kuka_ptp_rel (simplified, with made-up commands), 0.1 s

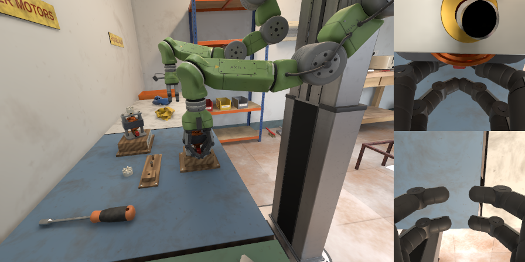R joints 13 -28 80 52 133 131 -151, 453 -283 981, 0 0 -100, 1 -100 0, 18, tips 18 -17 131, 18 17 130, -18 17 131, -18 -17 131. L joints -14 -38 64 70 42 -118 55, 379 116 891, -1 -4 -100, -100 -2 2, 8, tips 18 12 145, 18 -12 146, -18 -5 145, -18 5 145. Torso joints 830. Base. Camera 432 632 1174, -9 -92 -37, -99 12 -6

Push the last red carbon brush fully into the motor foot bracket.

L: PTP_REL {A1 0.13, A2 0.02, A3 -0.12, A4 0.00, A5 -0.08, A6 0.16, A7 -0.22}
L: GRIP(8.4)
L: SET_index({index_x 0.0, index_y -1.3, index_z -0.7})
L: SET_middle({middle_x 0.0, middle_y -1.4, middle_z -0.7})
L: SET_ring({ring_x 0.0, ring_y 1.4, ring_z -0.6})
SET_base({forward 0.0, left -0.3, turn_left -0.04})
